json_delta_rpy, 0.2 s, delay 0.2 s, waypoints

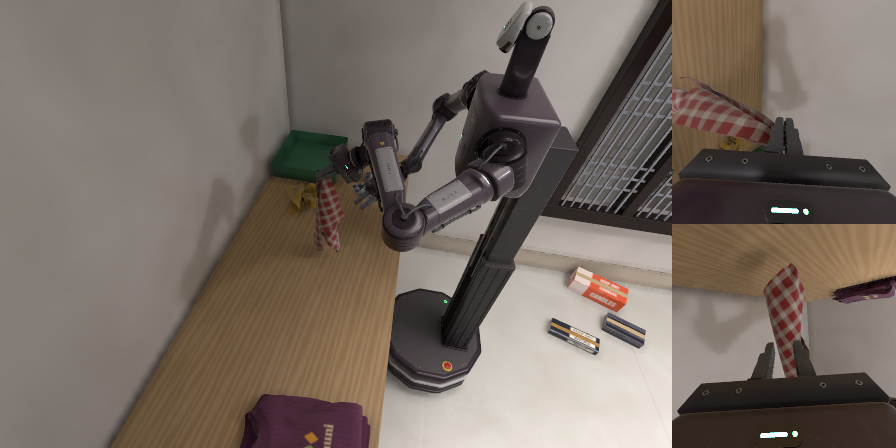R 442 -54 222, 63 74 -26, -76 65 0, 26. L 560 124 476, 82 -1 -58, 58 0 82, 2. Base. Camera 347 992 1145, 13 -70 -70, -98 -20 2

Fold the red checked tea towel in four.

{"right": {"position": {"x": 0.0, "y": -0.1, "z": 0.0}, "rotation": {"roll": -0.3, "pitch": 0.1, "yaw": 0.2}}, "left": {"position": {"x": 0.0, "y": -0.1, "z": 0.1}, "grip": 0.00}, "base": {"forward": 0.1, "left": -0.4, "turn_left": 0.0}}
